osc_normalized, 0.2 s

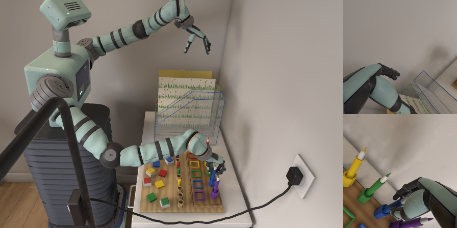R 672 -312 104, 4 1 -100, 100 0 4, 15, tips 12 26 105, 21 53 106, 5 54 105. L 602 36 489, 0 0 -100, -100 0 0, 81, tips 13 10 103, 18 -89 104, 3 -90 105. Camera 444 -965 799, 5 84 -54, 100 -3 5

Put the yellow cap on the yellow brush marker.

[0.000, 0.000, 0.000, 0.000, 0.000, 0.000, 0.44, 0.006, -0.004, 0.000, -0.006, 0.003, 0.000, 0.000, 0.000, 0.000, 0.000, 0.000, 0.000, 0.000, 0.000, 0.000, -1.00, 0.000, 0.000, 0.000, 0.000, 0.000, 0.000, 0.000, 0.000, 0.000]
